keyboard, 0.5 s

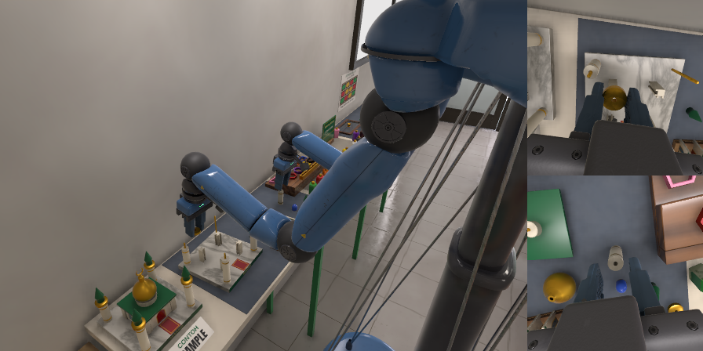R 65 661 1073, -12 99 10, 59 -1 80, 34. L -206 620 760, -13 99 10, 59 0 80, 28. Base. Camera 754, 0 50 86, 100 1 0

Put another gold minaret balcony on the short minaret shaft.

L> a31 s20 x28
